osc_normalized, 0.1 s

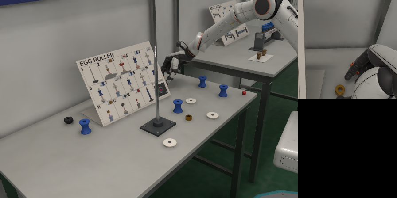R 837 -209 43, 26 41 -87, 85 -53 0, 26, tips 22 33 177, 22 99 178, 9 62 105, -14 57 94, -30 55 85. Base. Camera 99 982 617, 52 -73 -44, -83 -56 -5

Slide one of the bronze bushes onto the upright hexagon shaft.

[0.007, 0.021, -0.027, -0.005, -0.004, -0.004, 0.61, 0.000, 0.000, 0.000, 0.000, 0.000, 0.000, 0.000, 0.000, 0.000, 0.000, 0.000, 0.000, 0.000, 0.000, 0.000, 0.000, 0.000, 0.000]
